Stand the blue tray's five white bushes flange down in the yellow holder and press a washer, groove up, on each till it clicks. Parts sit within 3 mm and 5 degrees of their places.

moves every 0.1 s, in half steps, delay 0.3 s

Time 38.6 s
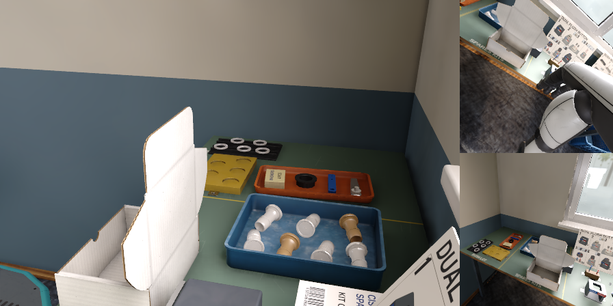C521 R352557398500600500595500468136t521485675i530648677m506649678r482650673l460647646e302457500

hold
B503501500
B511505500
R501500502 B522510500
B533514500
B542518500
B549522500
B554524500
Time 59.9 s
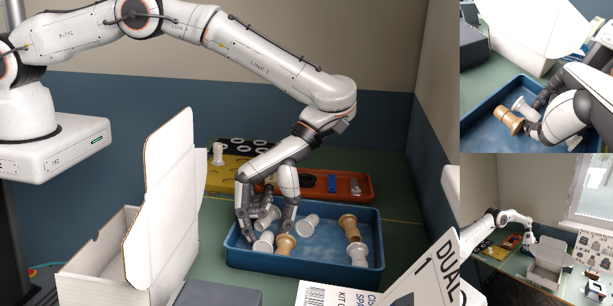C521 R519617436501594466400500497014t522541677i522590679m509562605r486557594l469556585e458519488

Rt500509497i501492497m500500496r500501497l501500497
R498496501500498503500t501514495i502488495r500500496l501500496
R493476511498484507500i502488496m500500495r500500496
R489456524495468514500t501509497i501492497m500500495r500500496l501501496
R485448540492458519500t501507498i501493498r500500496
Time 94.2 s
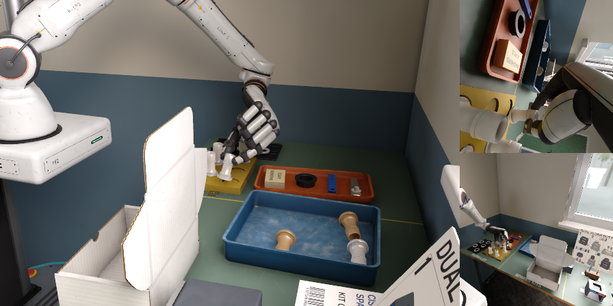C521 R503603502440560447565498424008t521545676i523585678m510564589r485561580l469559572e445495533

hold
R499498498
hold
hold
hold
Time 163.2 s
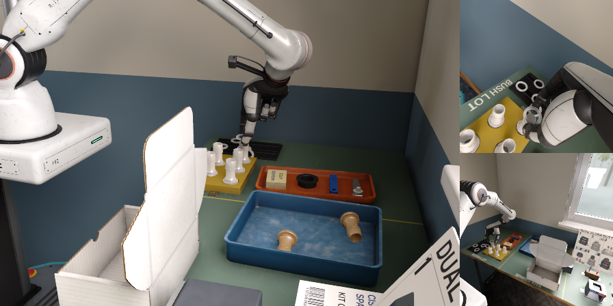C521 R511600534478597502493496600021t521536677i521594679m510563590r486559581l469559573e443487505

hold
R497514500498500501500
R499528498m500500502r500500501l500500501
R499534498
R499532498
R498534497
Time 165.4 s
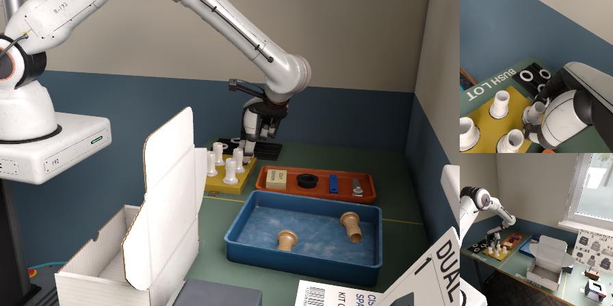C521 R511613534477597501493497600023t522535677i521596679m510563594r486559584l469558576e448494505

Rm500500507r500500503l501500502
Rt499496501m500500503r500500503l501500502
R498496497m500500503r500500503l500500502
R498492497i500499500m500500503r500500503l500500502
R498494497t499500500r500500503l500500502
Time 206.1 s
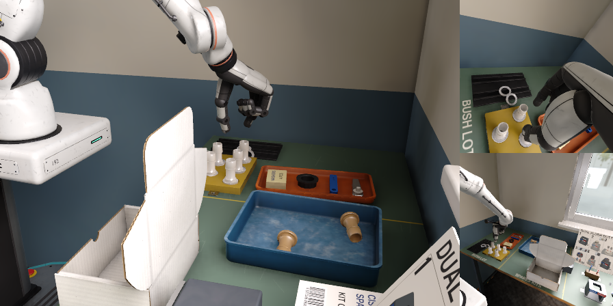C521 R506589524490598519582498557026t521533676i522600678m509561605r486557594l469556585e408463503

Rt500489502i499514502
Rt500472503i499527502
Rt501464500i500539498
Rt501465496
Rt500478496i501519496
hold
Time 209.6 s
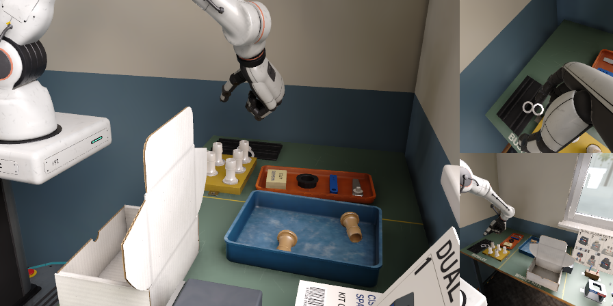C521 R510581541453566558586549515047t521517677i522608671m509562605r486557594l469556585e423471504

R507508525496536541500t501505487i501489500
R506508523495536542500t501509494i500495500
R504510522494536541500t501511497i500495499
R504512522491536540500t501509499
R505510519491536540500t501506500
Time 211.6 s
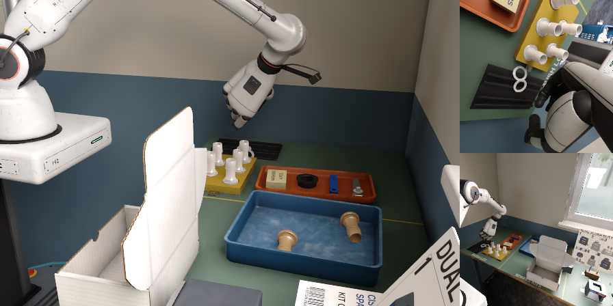C521 R515594560501557582429559461006t524547655i525586656m509562605r486557593l470556585e442487514

R489518489476536534500
R489518486474536535500
R486518483474534535500
R487520480474534535500
R488520479476534534500
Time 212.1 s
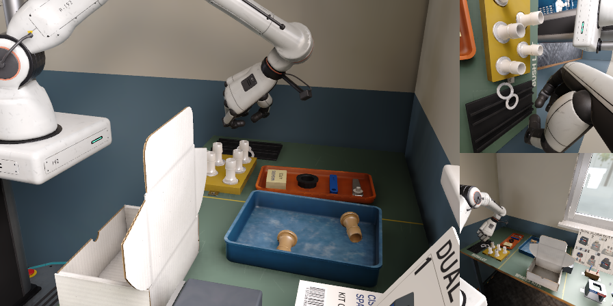C521 R513599558506573568406527479006t524547655i525586656m509562605r486557593l470556585e447493516

R490520477476530531500
R490520477478526527500
R493514485488516517500
hold
hold
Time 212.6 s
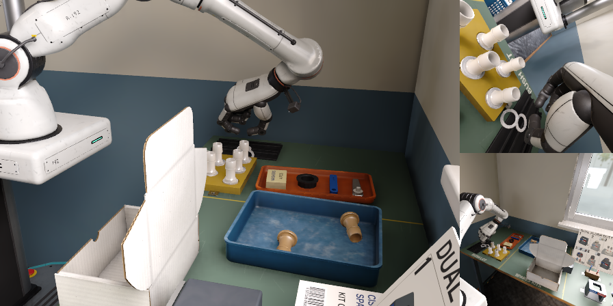C521 R510606551496590544401490512006t524547655i525586656m509562605r486557593l470556585e453503515

hold
R499516498500498497500
R499534498
R497542505500498500500
R496536511
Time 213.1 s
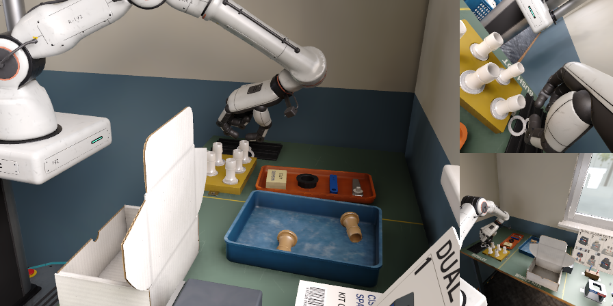C521 R509608549492591540403483519006t524547655i525586656m509562605r486557593l470556585e455506514

R496530511
R496520508
R497508505
hold
hold
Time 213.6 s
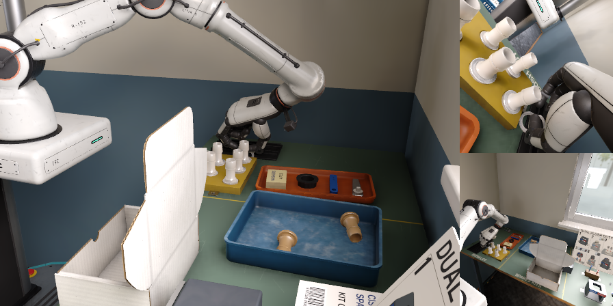C521 R509618550492592539403484518006t524547655i525586656m509562605r486557593l470556585e458511516

R499498498
Rt500503500i500498500
R497500500t500505500i500496500
R497500500i500496500
Rt500504500i501496500
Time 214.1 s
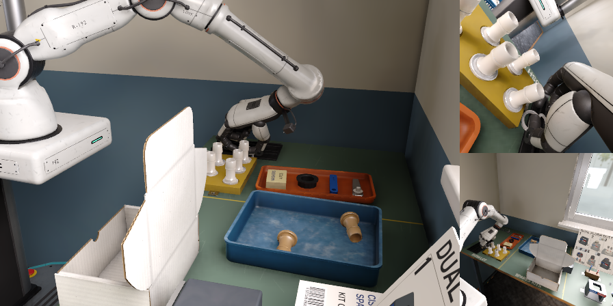C521 R509620551492592539403484518005t524547655i525586656m509562605r486557593l470556585e458511516

Rt500503500i501495500
Rt500503500
Rt500503500i500495500
Rt500504500i500495500
Rt500504500
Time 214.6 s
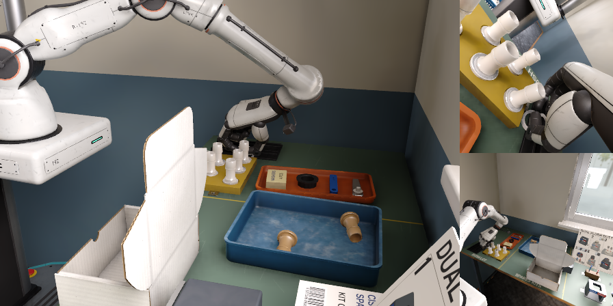C521 R509620551492592540403484518000t525554655i526579657m509562605r486557593l470556585e458512516

Rt500500499i500499499l500500499
Rt500502497i501496497m500500497r500501497l500500497
Rt500503497m500499495r500500496l501500496
R497490500t500504498r500500496l501501496
R497482500m500500495r500500496l501501496
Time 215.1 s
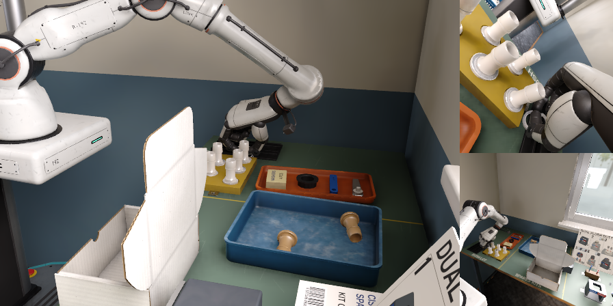C521 R509620551492592539403484518000t525555655i526577657m509562605r486557593l470556584e458512516

R499478498m500500495r500500496l501501497
R499480498m500500496r500501496l500501497
R497480500m500500496r499501496l500501497
R497482500
R497488500m500501497r499501497l500501497
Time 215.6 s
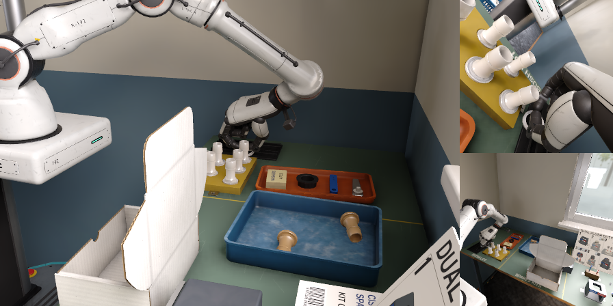C521 R509617551492592539403484518000t525555654i526577657m509561597r486557586l470557578e457510516

hold
Rm500501498r500502499
hold
R503498500497500500500
R527498512480498498500
R552502520459494496500
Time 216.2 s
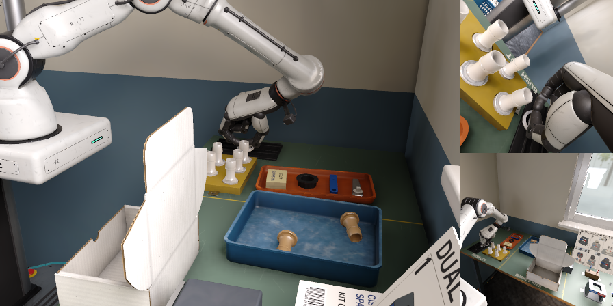C521 R508614551492592539403484518000t525555654i526577657m509562593r486558582l469559574e456508516

R559508527451496493500
R553514529456498489500
R535508518470498491500
R513502507488500494500
hold
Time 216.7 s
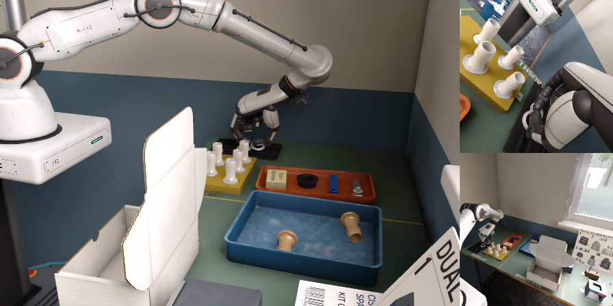C521 R516615553493598521402489518000t525555654i526577657m509563592r486559582l469559574e459519524

hold
R498504501494500499500
R497510502487500500500
R495514504488500501500
R497512500
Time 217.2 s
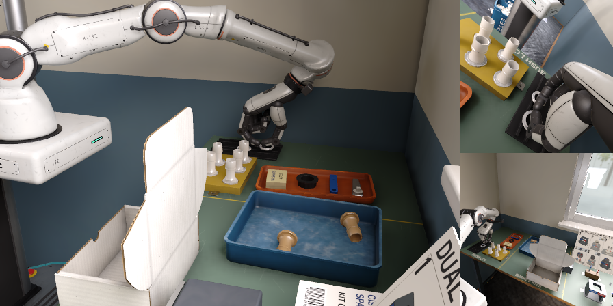C521 R523617556497600503402497519000t525555654i526577657m509563592r486559582l469559574e461526529

R499506498
hold
R497498500
hold
hold
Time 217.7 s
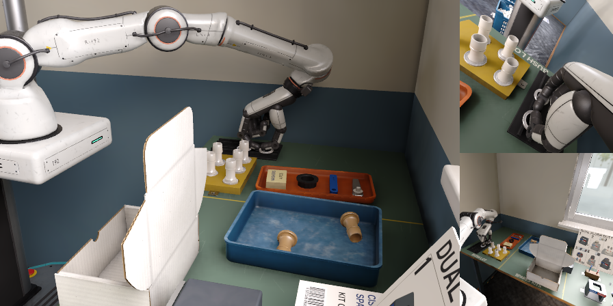C521 R522620556497600496402497519000t525555654i526577657m509563592r486559582l469559574e461531531

Rt500503499
Rt500501500i500499500
Rt500499500i500501500
Rt500498500i500502500
Rt500497500i500503500
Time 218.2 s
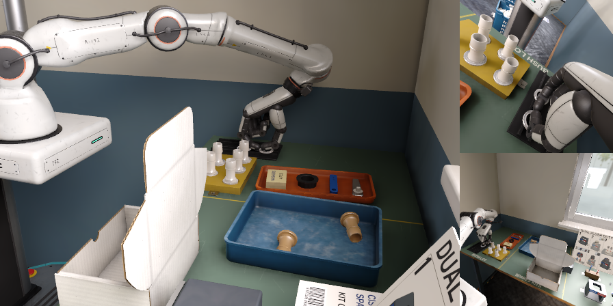C521 R522620556497600496402498519000t525555654i526577657m509563592r486559582l469559574e461531531

Rt500493500i499508500m500500503r500498504l501498503
Rt500495500m500500509r500498506l501497504
Rl501498508
Rm499500508
Rm499500503r500500503l500500505
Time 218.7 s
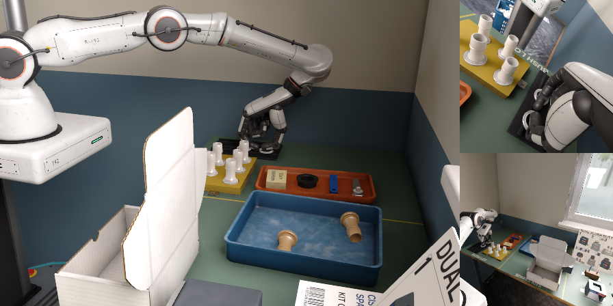C521 R522620556497600496402498519000t525551655i526581657m509563592r486559583l469558575e461531531

R499496498m500500503r500500503
R499490498m500500503r500500503l500500502
R496480498503500500500r500500503
R493466495510500497500r500500503
R488452494518500496500m500500501
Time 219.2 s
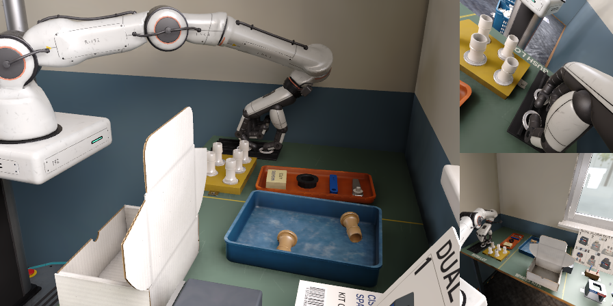C521 R522620556497600496402498519005t525548655i525586657m509562603r486557590l469556583e461531531

R479440493525500496500
R471438495526500495500
R468448492525502496500
R472464494522502498500
R483480495514500499500
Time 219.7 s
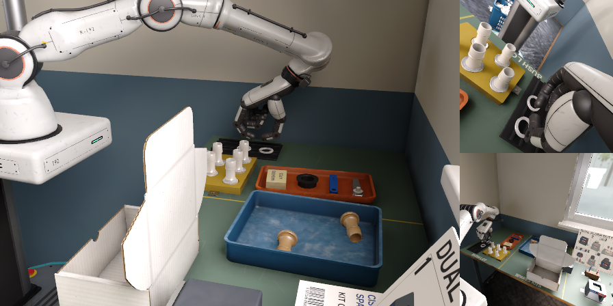C521 R521611556499600508402498519005t525548655i525586657m509562605r486557594l469556584e458516527

hold
hold
hold
R497498500
Rt500495506i498506507
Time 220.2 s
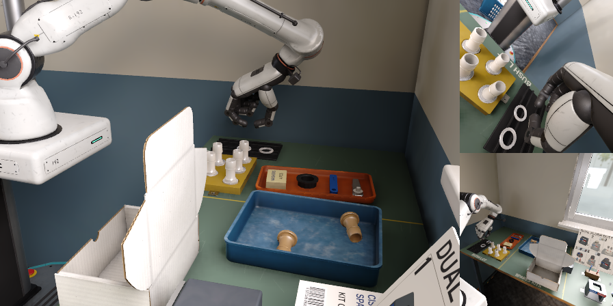C521 R516602556503597524402498519005t525548655i525586657m509562605r486557594l469556584e452502522

Rt500478518i496526519
Rt500459522i496548520
Rt500451514i498547510
Rt498461502i501528500
Rt497479497i501514497
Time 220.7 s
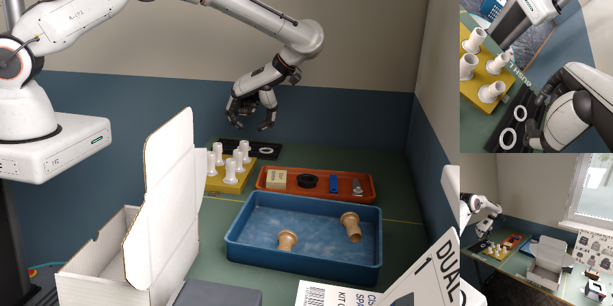C521 R516602556502597524402497519029t525533669i522605673m509562606r486557594l469556584e452502522

Rt497490497
hold
hold
hold
hold
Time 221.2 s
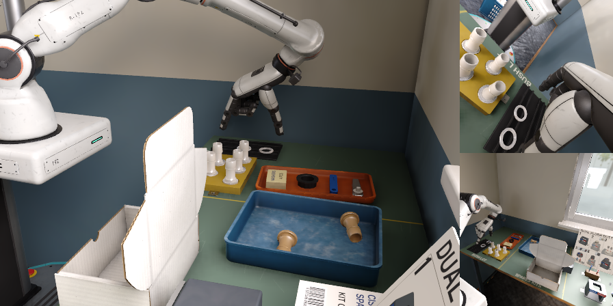C521 R516602556502597524402497519098t522486675i522648676m509562606r486557594l469556584e452502522

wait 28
R498490501509488485500t501509502i500491502
R501482504518474471500t501515502i500485502
R501478507522466463500t500517501i500484501
R501482507522462463500t500513500i500489500
R499482506520460464500t500512500i500489500
R499482506518460465500t500513500i500488500
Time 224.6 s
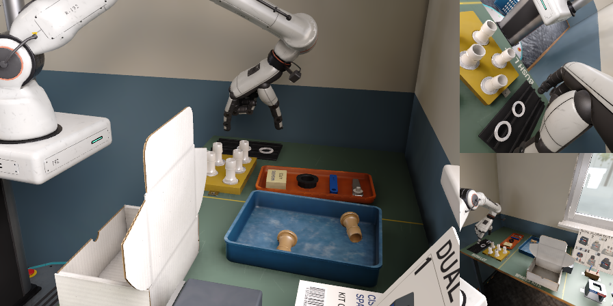C521 R517600557512594533401510507082t522496677i522636678m509562606r486557594l469556584e449496522

R498484507517458466500t500513500i500489500
R497484505517456466500t500511500i500489500
R497484505517456469500t500510500i500488500
R495484504515456470500t500509500i500488500
R492488503514456469500t500509500i500495500
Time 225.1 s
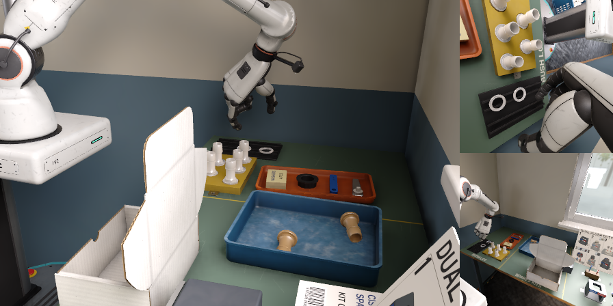C521 R518596560523580555411541478054t522515677i522618678m509562606r486557594l469556584e438483520

R489490506514454469500t500502500i500496500
R488492507512454470500t500503500
R486496508511454471500i500495499m500500499
R486502508511454471500t500511498i500488498m500500496r500500497l501500497
R489502509511454471500t500502500i500498500m500499500r499500500l501500500
